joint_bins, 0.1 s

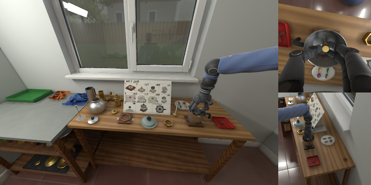R joints -24 122 15 117 -66 20 53, 599 -546 94, -1 0 -100, 18 98 0, 15, tips 0 -19 176, 15 18 178, -15 19 178. Torso joints 526. Base. Camera 143 -23 578, 86 -15 -49, -17 -98 0

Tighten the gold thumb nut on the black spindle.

127 126 132 128 125 127 164 1 128 128 128 128 128 128 128 128 128 128 128 128 128
